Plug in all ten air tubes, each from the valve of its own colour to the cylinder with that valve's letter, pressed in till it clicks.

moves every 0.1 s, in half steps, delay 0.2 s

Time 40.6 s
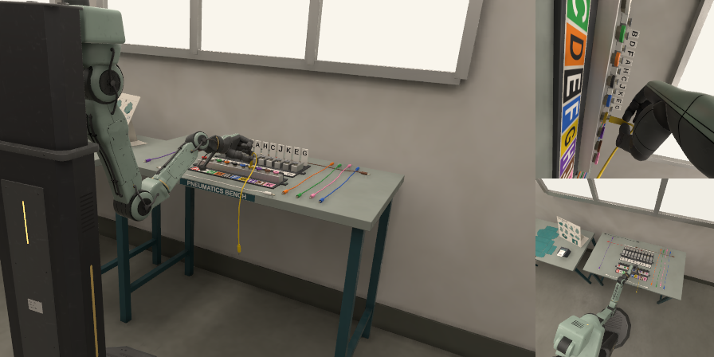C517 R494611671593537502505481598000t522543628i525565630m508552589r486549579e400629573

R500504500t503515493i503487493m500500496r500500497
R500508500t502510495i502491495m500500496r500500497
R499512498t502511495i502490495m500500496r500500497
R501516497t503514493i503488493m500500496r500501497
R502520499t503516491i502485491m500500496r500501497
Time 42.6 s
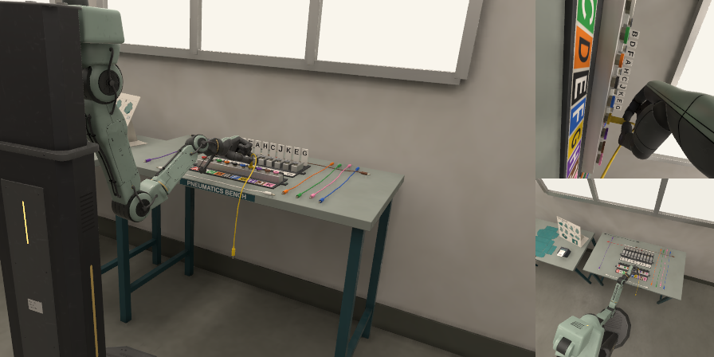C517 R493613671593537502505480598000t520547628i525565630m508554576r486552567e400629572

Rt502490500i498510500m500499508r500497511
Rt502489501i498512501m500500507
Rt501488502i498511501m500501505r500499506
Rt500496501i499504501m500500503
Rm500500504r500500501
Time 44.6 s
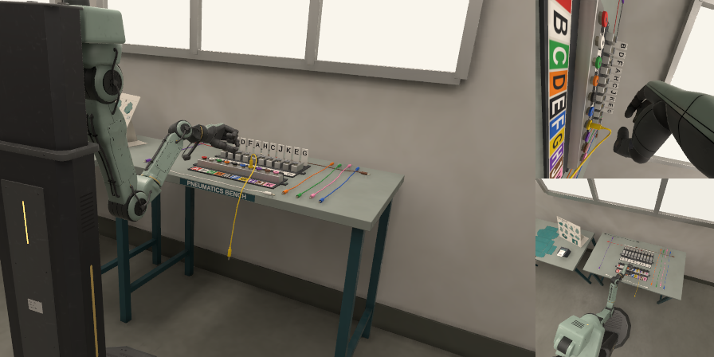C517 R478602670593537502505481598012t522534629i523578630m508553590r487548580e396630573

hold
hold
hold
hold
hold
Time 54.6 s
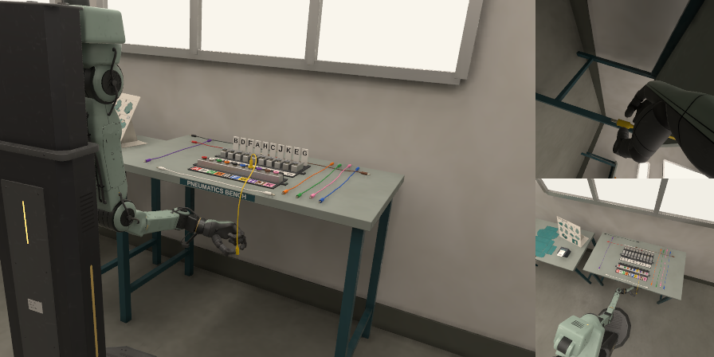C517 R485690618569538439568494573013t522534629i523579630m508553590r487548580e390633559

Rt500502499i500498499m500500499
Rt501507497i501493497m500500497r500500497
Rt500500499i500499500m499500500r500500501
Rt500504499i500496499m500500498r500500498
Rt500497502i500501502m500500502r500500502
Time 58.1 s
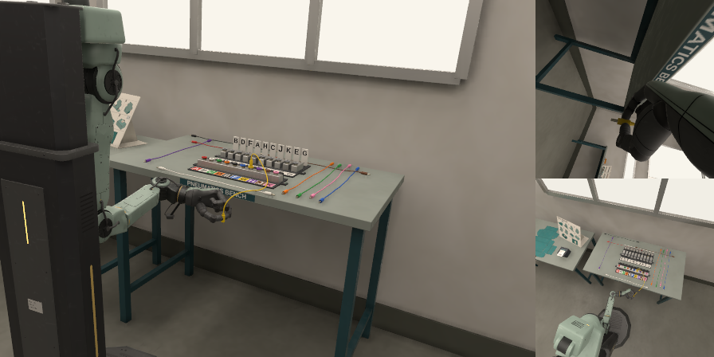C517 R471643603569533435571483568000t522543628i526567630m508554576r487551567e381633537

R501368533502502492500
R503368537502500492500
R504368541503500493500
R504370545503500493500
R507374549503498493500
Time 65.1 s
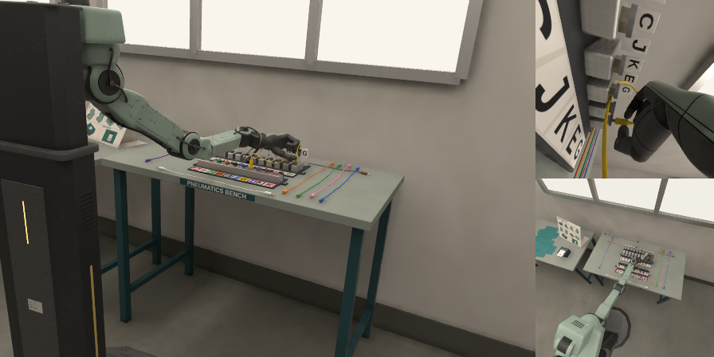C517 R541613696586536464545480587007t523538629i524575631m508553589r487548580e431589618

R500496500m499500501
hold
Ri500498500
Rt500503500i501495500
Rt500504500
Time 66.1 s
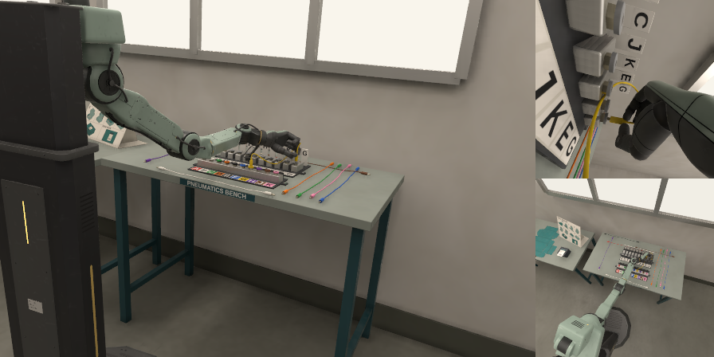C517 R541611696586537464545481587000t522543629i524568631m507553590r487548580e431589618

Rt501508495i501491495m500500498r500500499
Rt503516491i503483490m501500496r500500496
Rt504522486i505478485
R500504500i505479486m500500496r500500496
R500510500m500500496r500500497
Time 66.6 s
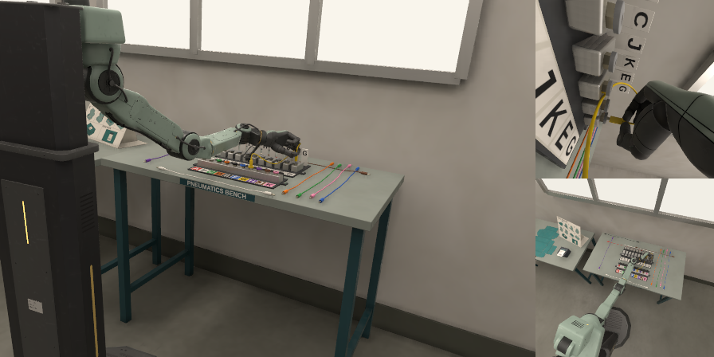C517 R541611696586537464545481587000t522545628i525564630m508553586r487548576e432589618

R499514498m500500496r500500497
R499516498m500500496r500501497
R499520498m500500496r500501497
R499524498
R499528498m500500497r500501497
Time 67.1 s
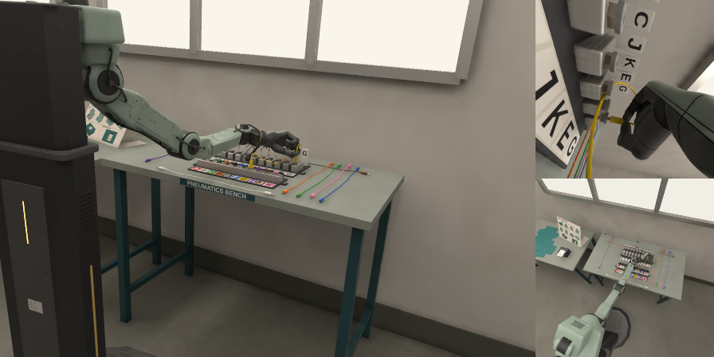C517 R541612696586536464545480587000t520546628i525564630m508553580r487549571e432589618

R501530497
R499534496m500501497r500501498
R499536496
R499540496r500501499
R499536496
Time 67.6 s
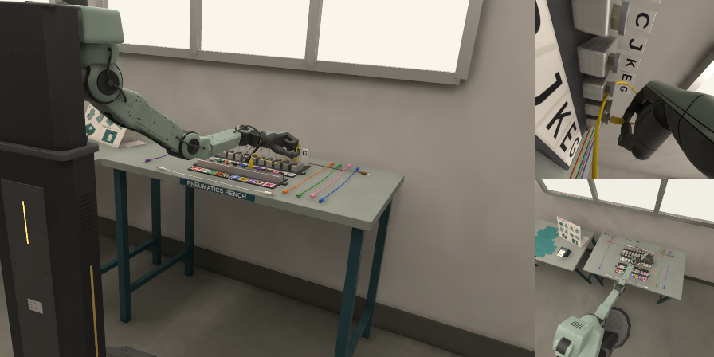C517 R541613696586536464545480587000t520546628i525564630m508554576r487551568e432589618

hold
hold
R498518494
R498504494t506520488i504480487
R499502496t505514492i503487492m500500503r500499502
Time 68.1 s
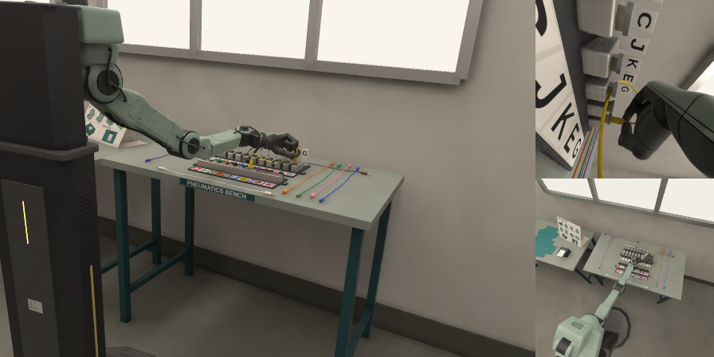C517 R541613696586537465545480587000t520547628i525565630m508554576r487551568e432589618

R498502497t503500498i500501498m500499507r500497507
Rt502491501i499511500m500499513r500498508
Rt502489502i499512501r500499507
R499502498t501489502i498511502r500500506
Rt500496500i499504501m500500502
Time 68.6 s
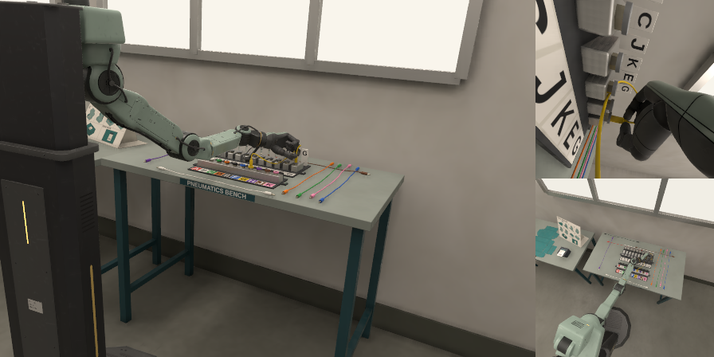C517 R541614696586537464545481587007t522538629i524576630m508552588r487549576e431590617

Ri499500500
R500498500t500500499i500500499
R492496503t500499500
R483490507
R478482510
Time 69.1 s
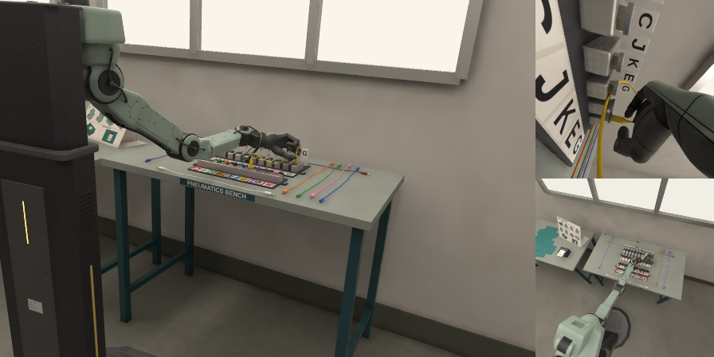C517 R540613696586537464545481587011t522535628i523578630m508552589r487549580e431591617

R475472510i500500501
R481458508
R489448505
R494440502
R494440502
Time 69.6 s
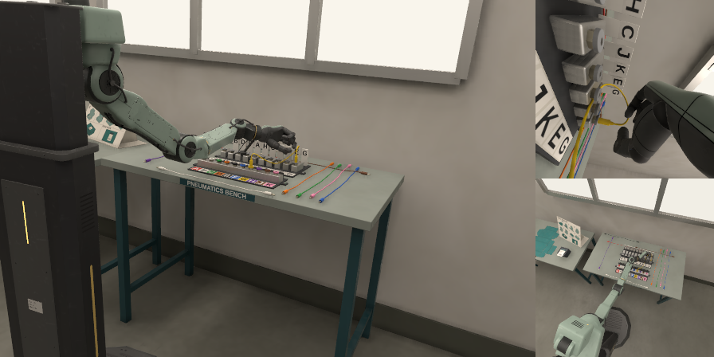C517 R535602698586537464545481587012t522534629i523578631m508552589r487549580e428591618

R492440503
R493444504
R497466502
hold
hold
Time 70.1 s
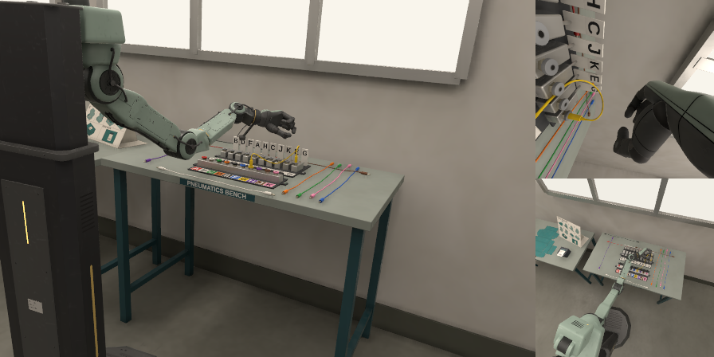C517 R533589699586537464545481587012t522534629i523578631m508552589r487549580e428589620

hold
hold
R494480502502500503500
R485464503505500511500
R464464508508500516500
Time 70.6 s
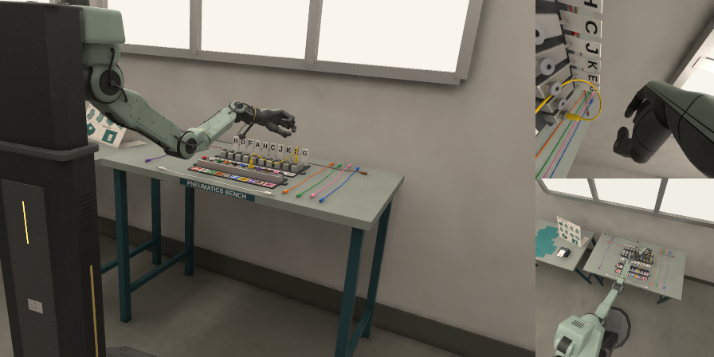C517 R533588699585538464545481587012t522534629i523578631m508552589r487549580e428589620

R441476513510500522500
R421490520511500527500
R410500520512500528500
R398508524512500528500
R389514525512500528500
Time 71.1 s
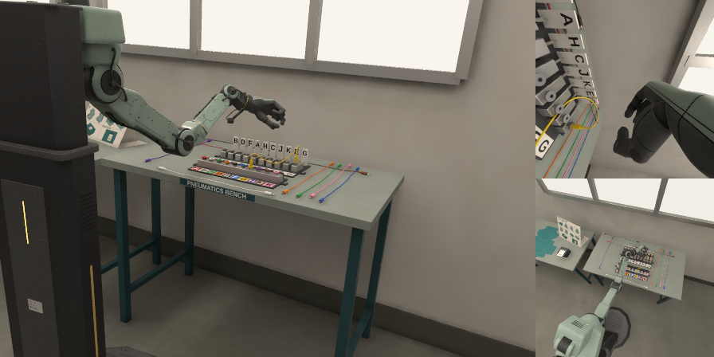C517 R515583703575558470548482586012t522534629i523578631m508552589r487549580e424588623

R384520525510498529500
R383522527509498528500
R381522528511498527500
R380522526511498527500
R381524525508498526500
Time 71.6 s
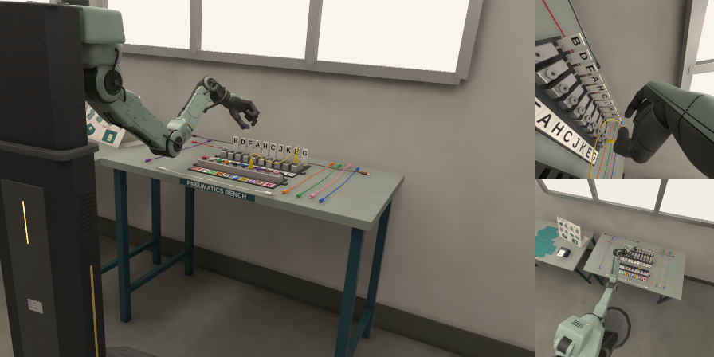C517 R482589711558578479550486585012t522534629i523578631m508552589r487549580e412591626

R383524527507498524500
R383524527509498523500
R381524525509496523500
R380522523509496523500
R380522523508496526500
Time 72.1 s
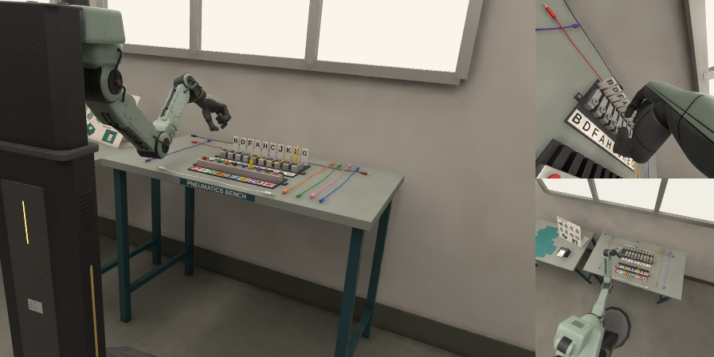C517 R448596718540591488550490586012t522534629i523578631m508552589r487549580e400593627

R383524524508496526500
R385522523511496527500
R385522523510496529500
R385522523510496529500
R389522522511496531500
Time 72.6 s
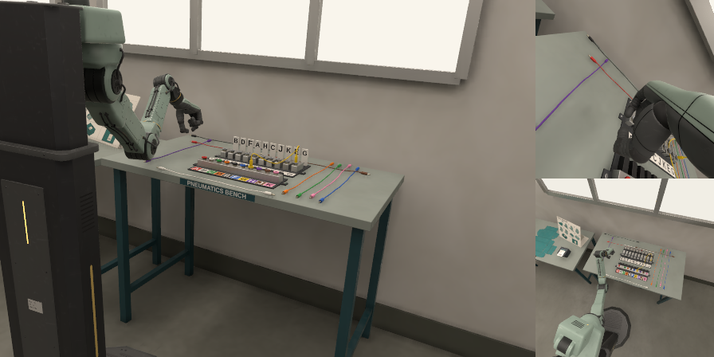C517 R410604726514599498548495587012t522534629i523578631m508552589r487549580e389595627

R398522521511496531500
R411518519511496531500
R422516517511496531500
R436514512508496526500
R449512510506498520500
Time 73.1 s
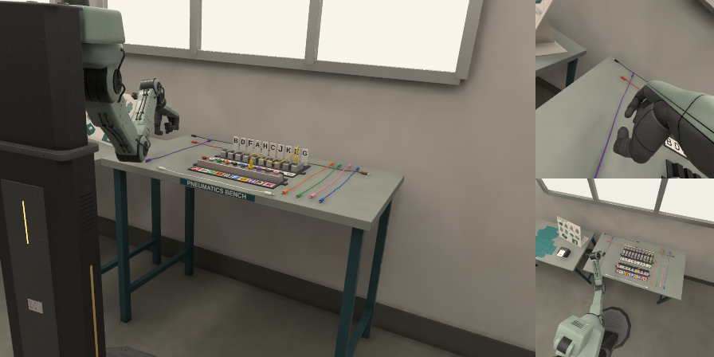C517 R383609732486599508546499589012t522534629i523578631m508552589r487549580e383598625

R471506507505500511500
R491502501
R500500500
hold
hold
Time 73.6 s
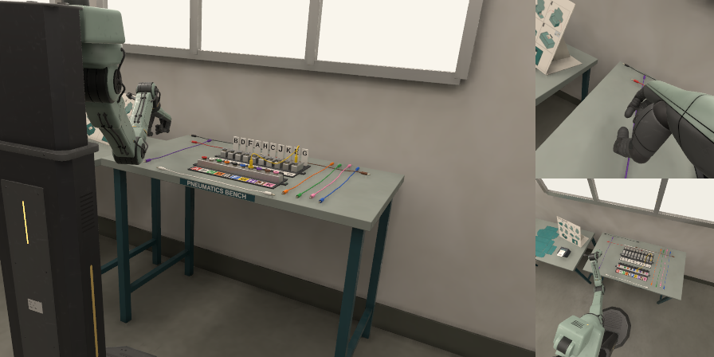C517 R377610733479597511546500589012t522534629i523578631m508552589r487549580e382599624

B505500500
B513500500
B522500500
B531500500
B539500499
B546500499
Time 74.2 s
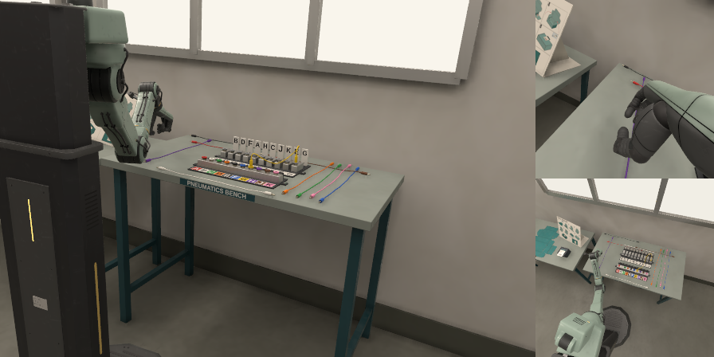C517 R380610739479597511546500589012t522534629i523578631m508552589r487549580e385599632

B551500500
B555500500
B558500499
B559500499
B558500500
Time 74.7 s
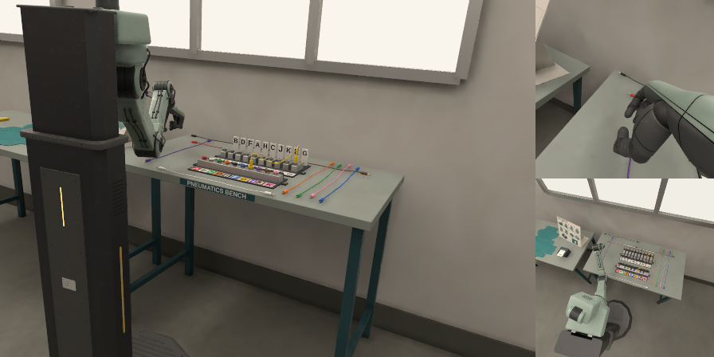C517 R390610766479597511546500589012t522534629i523578631m508552589r487549580e395599660

B557500500
B554500499
B549500499
B543500500
B537500500
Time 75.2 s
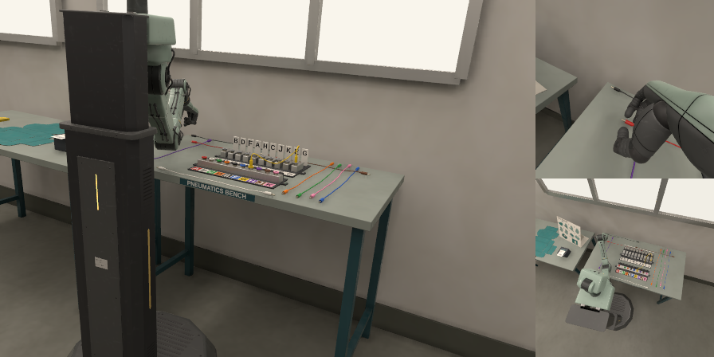C517 R401610796479597511546500589012t522534629i523578631m508552589r487549580e406599689

B529500500
B520500500
B511500500
hold
hold
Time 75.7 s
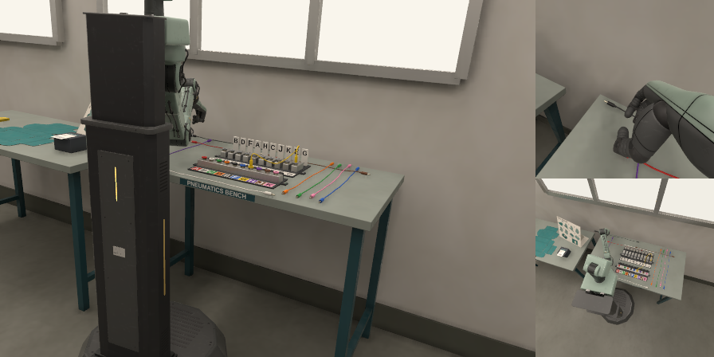C517 R407611812479597511546500589012t522534629i523578631m508552589r487549580e411599702

hold
hold
hold
R511504524
R521508546
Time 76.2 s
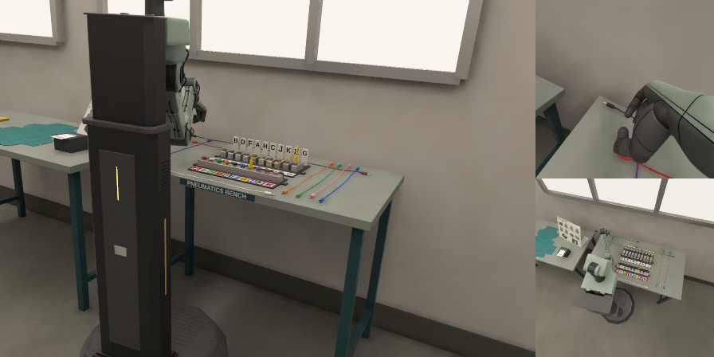C517 R407610811479597511546500589012t522534629i523578631m508552589r487549580e411599702

R528516563502500499500
R530526569
R529536560503500501500
R523544548
R514542532503500501500
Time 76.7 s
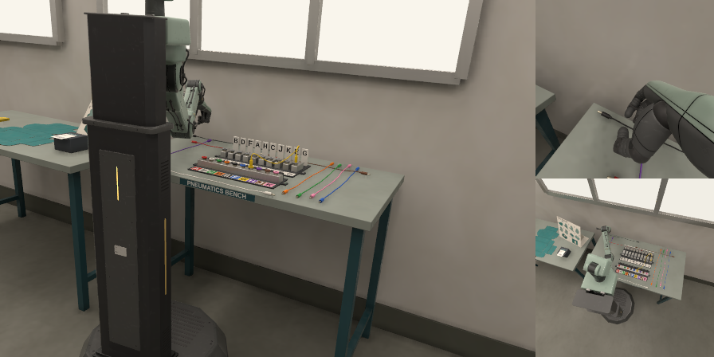C517 R413615826479597511546500589012t522534629i523578631m508552589r487549580e415589710

R508534516
R504524507500500500500
R502514503
hold
hold
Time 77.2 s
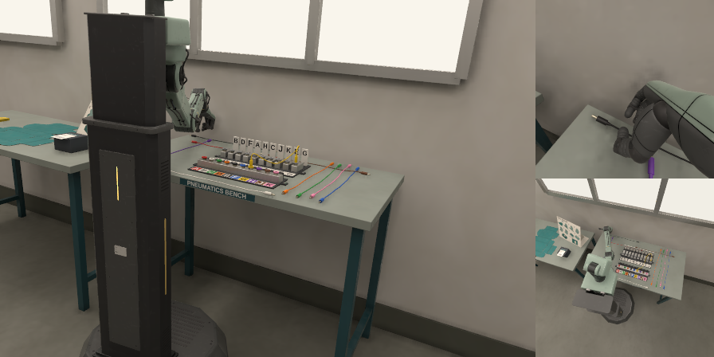C517 R416624832479597511545500589012t522534629i523578631m508552589r487549580e416585712

R500500500
hold
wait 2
R486508507
R470518516
R465520519
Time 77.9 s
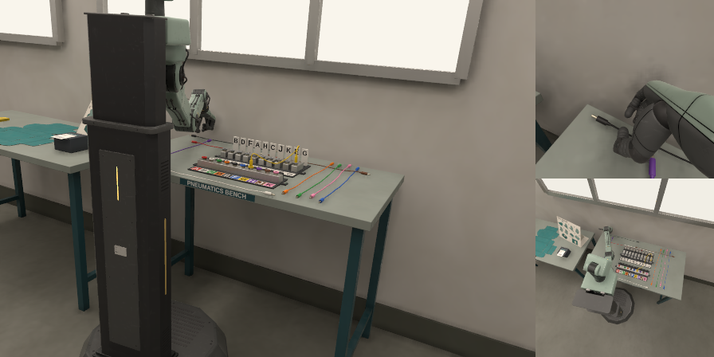C517 R415626833479597511545500589012t522534629i523578631m508552589r487549580e416585713

R466520518t500501500i500499500
R476522511
R487522506
R494518502
R498512501t500501500i500498500
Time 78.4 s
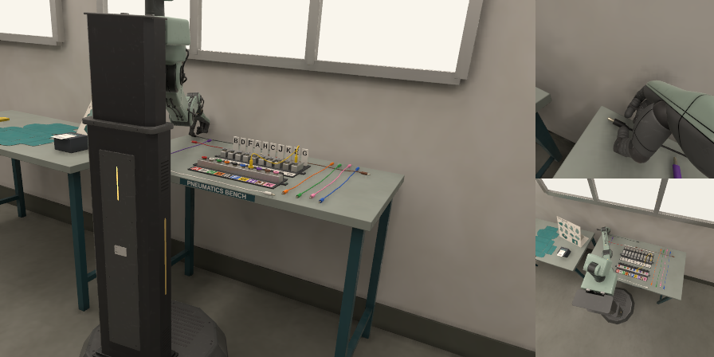C517 R408632837479597511545500589011t522535629i523578631m508552589r487549580e412580716

Rt500504500i501495500
Ri501495500
Ri501495500
Rt500502500i501495500
Ri500495500
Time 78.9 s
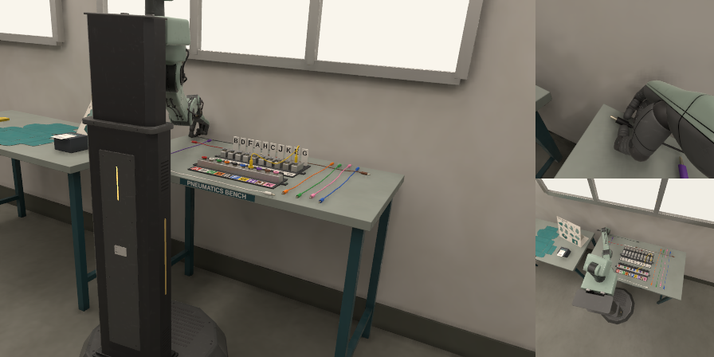C517 R407633837479597511545500589004t523539629i524572631m508552589r487549580e412580716

Rt499502500i500495500
Rt500499500i500499499
Rt500505497i501494496m500500498r500500498
Rt501512493i502488492m500500496r500500496
Rt502517491i503485490
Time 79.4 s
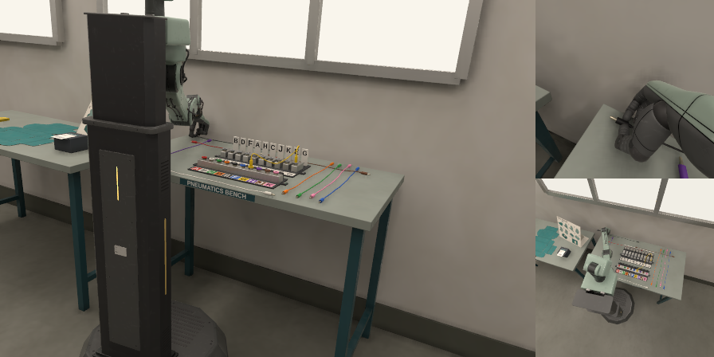C517 R407633837479597511545500589000t522540628i525567630m508552588r487549579e412580716

R500494500t502516492i503486492m500500496r500500496
R500486500t503517493i503485492m500500496r500500497
R500476500m500500496r500500497
R501466497m500500496r500501497
R505458487m500500496r500501497
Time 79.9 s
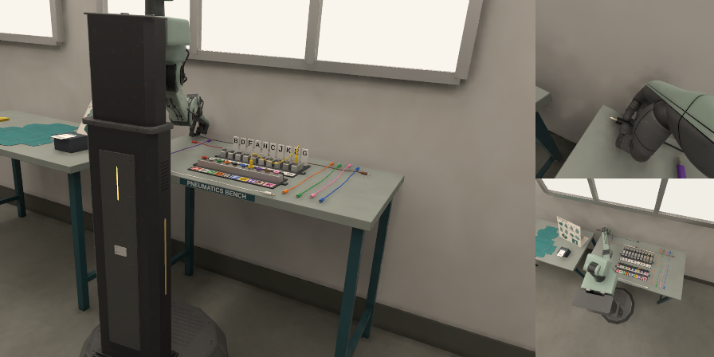C517 R407630837479597511545500589000t522542628i525566630m508552582r487549573e412580716

R510452476
R515446473499500496500m500501497r500501497
R522436475497498488500
R528426476495498479500
R533416478494496470500t503516491m500501499r500501499
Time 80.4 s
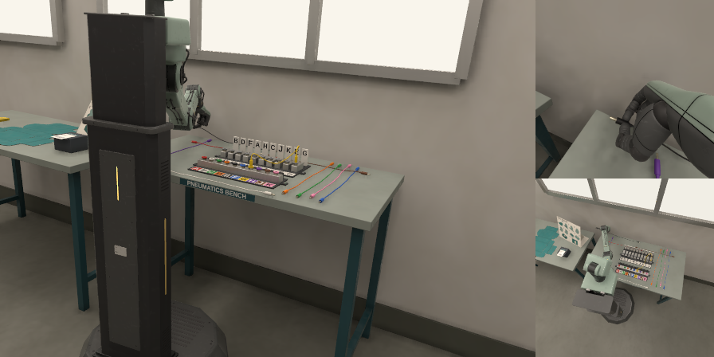C517 R412614831485598510545497589000t522542628i525566630m508553577r487551569e412584713

R535410476491496462500
R537402473489496459500
R538394467489496459500
R541390465490498456500
R545390460488498457500
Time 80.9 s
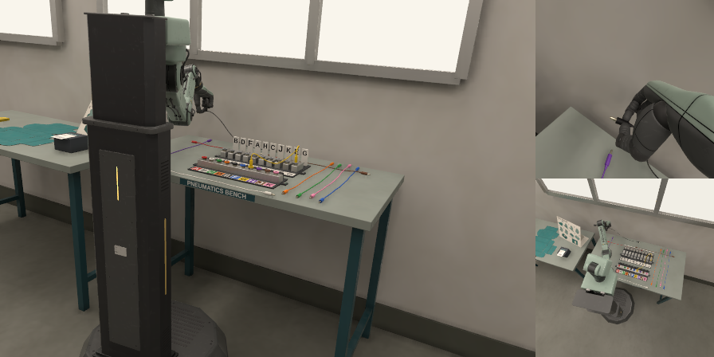C517 R422591823516599504540490591000t522542628i525566630m508554576r487551568e409578716

R547392456487498460500
R551396454489500462500
R556400450489500462500
R559402448487500463500
R563406447487502463500
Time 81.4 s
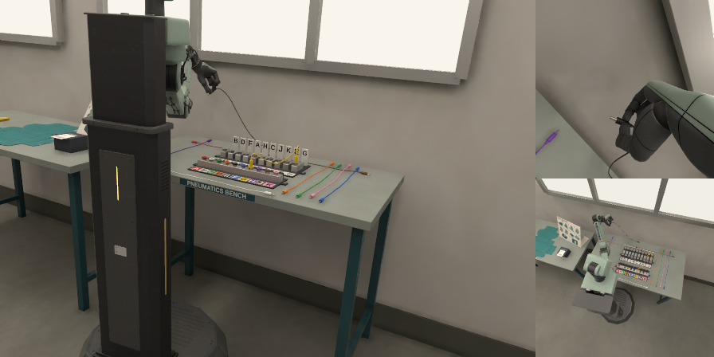C517 R437561811551586496533485593000t522542628i525566630m508554576r487551568e406572719

R569410446487504463500
R573414443484504462500
R577418443484504462500
R580422443484504462500
R579426442484504462500
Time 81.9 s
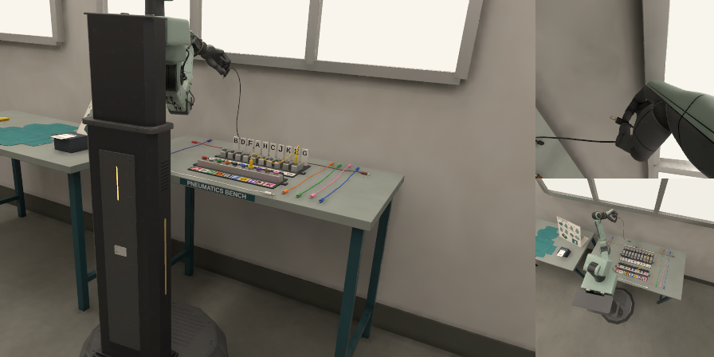C517 R460534793578560484530486594000t523543628i525567631m508554576r487551568e409569721

R577426443484504462500
R573430448484506465500
R568436451485506467500
R561442454487504470500
R555448456489504476500
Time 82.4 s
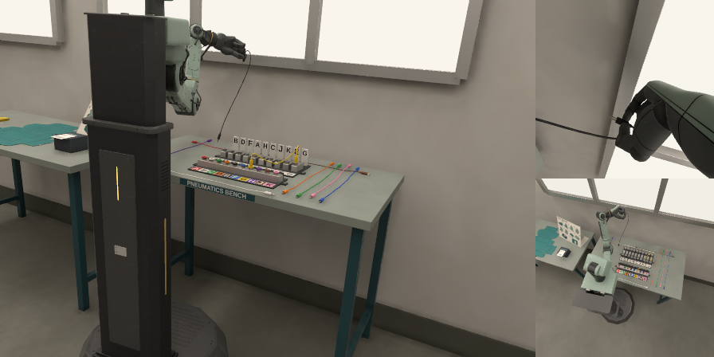C517 R479515779592532475529490595000t523543628i525567631m508554576r487551568e417569721

R550452459493502483500
R545456462496502491500
R540462466t502514493i503485491m500500499r500500499
R534466472501500497500t501510496i502489494r500501499
R528472476t501506498i501493496m500500499
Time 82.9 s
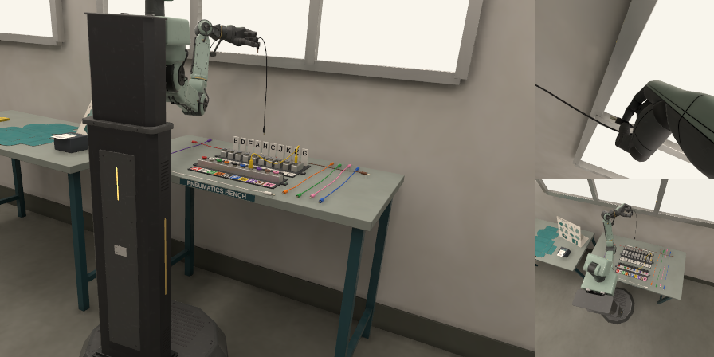C517 R493501768594518472530492595000t523543628i525567631m508554576r487551568e426568721

R520478484500500500500
R510488490t501506497
hold
R500500500
hold
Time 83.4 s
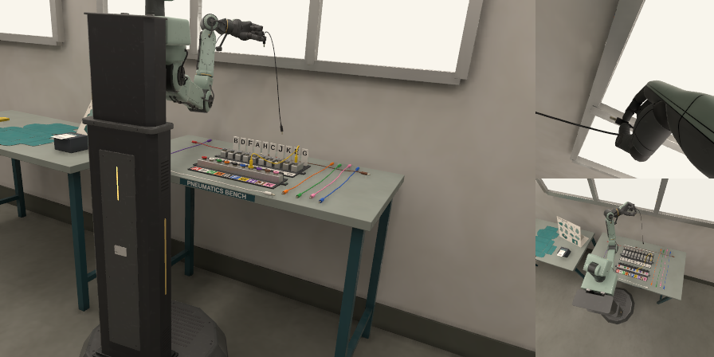C517 R497497764594517472530491595000t523542628i525567631m508554575r487552567e430565721

hold
B497500500
B490500500
B480500500
B471500500
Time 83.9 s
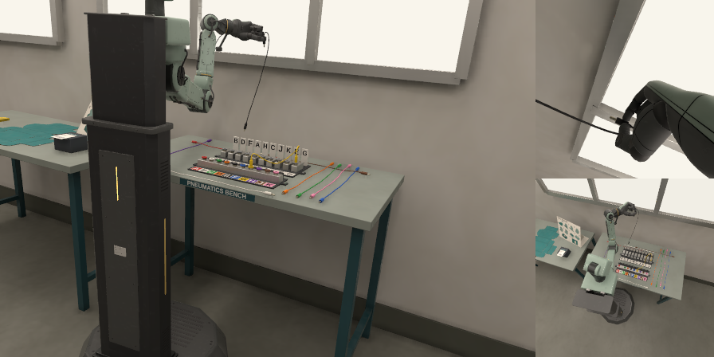C517 R497497762594517472530492595000t523542628i525567631m508554575r487552567e429565719

B463500500
B457500500
B451500499
B446500499
B443500500
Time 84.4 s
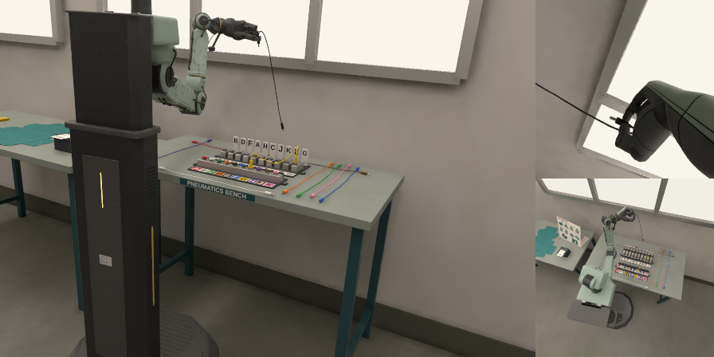C517 R490497742594517472530491595000t523542628i525567631m508554575r487552567e422565699

B441500500
B440500500
B442500500
B445500500
B449500499
